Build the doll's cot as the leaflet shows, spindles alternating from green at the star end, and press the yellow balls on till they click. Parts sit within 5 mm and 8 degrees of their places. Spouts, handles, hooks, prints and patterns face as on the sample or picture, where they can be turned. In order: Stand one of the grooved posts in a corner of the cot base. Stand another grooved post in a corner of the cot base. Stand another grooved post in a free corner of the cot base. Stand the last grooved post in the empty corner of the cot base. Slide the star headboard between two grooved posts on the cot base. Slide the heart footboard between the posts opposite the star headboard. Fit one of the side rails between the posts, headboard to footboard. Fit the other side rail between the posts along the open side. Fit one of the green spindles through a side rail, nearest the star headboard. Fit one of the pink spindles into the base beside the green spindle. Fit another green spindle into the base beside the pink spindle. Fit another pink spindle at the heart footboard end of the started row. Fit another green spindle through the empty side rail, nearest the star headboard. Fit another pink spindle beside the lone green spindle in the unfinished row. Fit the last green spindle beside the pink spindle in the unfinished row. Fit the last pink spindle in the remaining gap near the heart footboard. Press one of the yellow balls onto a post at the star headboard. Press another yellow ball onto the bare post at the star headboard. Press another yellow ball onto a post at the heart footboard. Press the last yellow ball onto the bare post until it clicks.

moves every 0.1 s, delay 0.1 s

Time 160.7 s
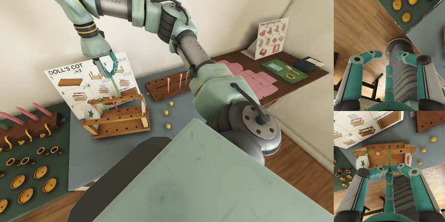C554 R438575355500600501591500458008t500489645i512506645m490506645e507533360 L379572223500600500483500599039t500527646i524486647m477486647e378539158 E454554

R502505500
R502505500
R501505500
R501505500
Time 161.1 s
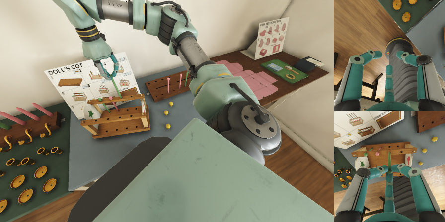C554 R438577355500600501591500458008t500489645i512506645m490506645e507534360 L379572223500600500483500599039t500527646i524486647m477486647e378539157 E454554

hold
hold
hold
R502507500
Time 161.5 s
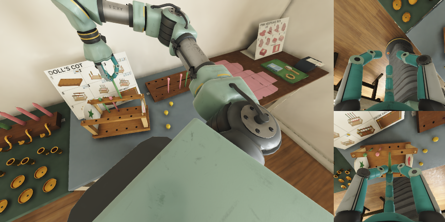C554 R438579355500600501591500458008t500489645i512506645m490506645e507535360 L379572223500600500483500599039t500527646i524486647m477486647e378539157 E454554

R502516500501500500500
R502527500
R502532500
R502535500
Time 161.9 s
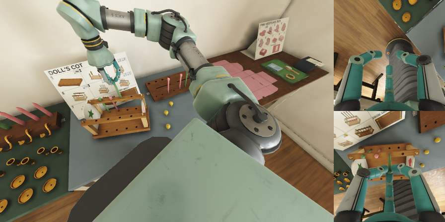C554 R438585355500600502591500458008t500489645i512506645m490506645e507539361 L379572223500600500483500599039t500527646i524486647m477486647e378539158 E454554

R502535500
R502534500e498527501
R502531500e499525500
R502526500e498522500 Le499500503
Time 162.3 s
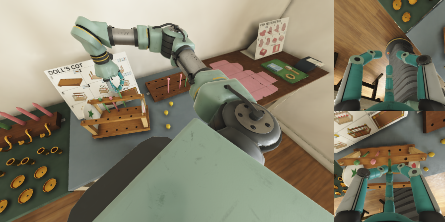C554 R438598355501600502591500458008t500489645i512506645m490506645e508547362 L379572223500600500483500599039t500527646i524486647m477486647e378539157 E454554

R501519500
R501514500
R502513499500500500500
R502512499
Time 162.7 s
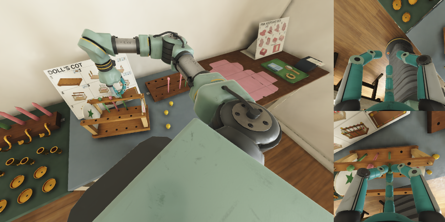C554 R438605355500600502591500458008t500489645i512506645m490506645e508553362 L379572223500600500483500599039t500527646i524486647m477486647e378538158 E454554

R502512500
R501508500
R501503500
hold
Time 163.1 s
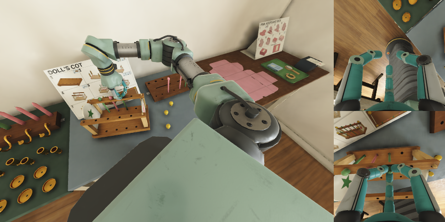C554 R438609355501600502591500458008t500489645i512506645m490506645e508556362 L379572223500600500483500599039t500527646i524486647m477486647e378538158 E454554

hold
Rt500516490i479488485m520490486
Rt500506497i492496496m507496496
Rt500499500i501500500m499500500
Rt500498500i502501500m498501500
Rt500497500i502501500m498501500
Rt500497500i503502500m497502500
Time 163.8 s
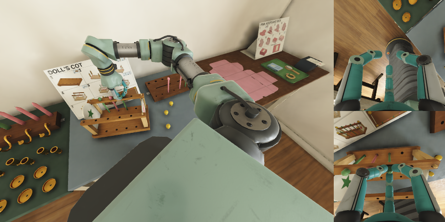C554 R438609355501600502591500458013t500486646i514508645m488507646e508556362 L379572223500600500483500599039t500527646i524486647m477486647e378538158 E454554

Rt500497500
Rt500497500m497502500
Rt500497501m497502501
Rt500497501i501501501
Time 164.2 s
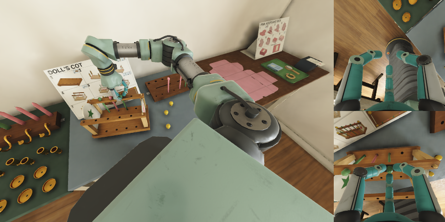C554 R438609355501600502591500458019t500483645i516509646m485509646e508556362 L379572223500600500483500599039t500527646i524486647m477486647e378538158 E454554

Ri501501501m498501501
hold
R502497500t500499500
R502490500m499500500
R503482501
R509479505
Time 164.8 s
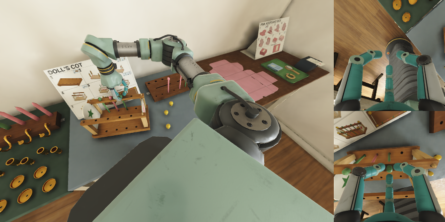C554 R438608355501600502591500458024t500480646i517510646m483510647e508556362 L379572223500600500483500599039t500527646i524486647m477486647e378538157 E454554

R519481511
R533486520
R544490527
R551494532499500500500
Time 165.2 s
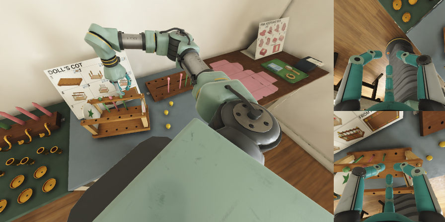C554 R446602360501600502591500458024t500480646i517510646m482510646e514551364 L380572223500600500483500599039t500527646i524486647m477486647e378538158 E454554

R553496534
R553497534
R553498533
R552499533
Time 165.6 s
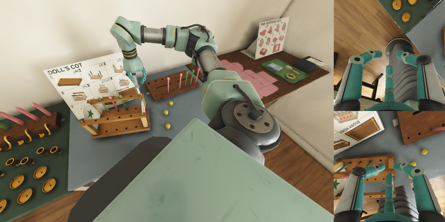C554 R464601372500600501591500458024t500480646i517510646m482510646e532549366 L379572223500600500483500599039t500527646i524486647m477486647e378538157 E454554

R552499533
R553499533499500500500
R553500533
R552501532
